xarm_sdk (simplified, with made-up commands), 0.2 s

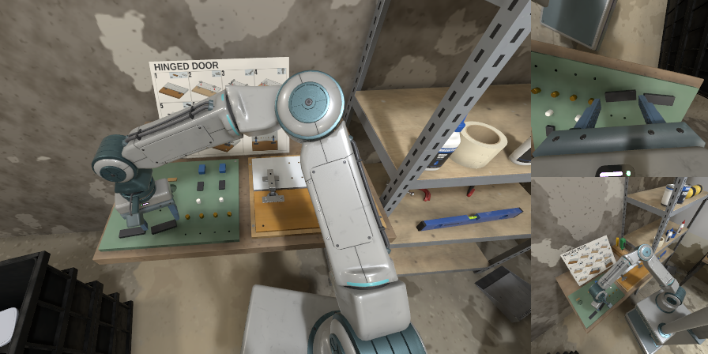R 264 475 41, 0 -1 -100, -51 86 -1, 68. Base. Camera -1 162 587, 63 10 -77, 16 -99 0
arm.set_servo_cartesian([263.9, 475.5, 41.4, -179.6, -0.2, -149.4])
arm.set_gripper_position(524)
base.move(0.0, 0.0, 0.0)

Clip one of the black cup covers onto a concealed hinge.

arm.set_servo_cartesian([262.9, 477.2, 33.4, -179.8, 0.1, -149.4])
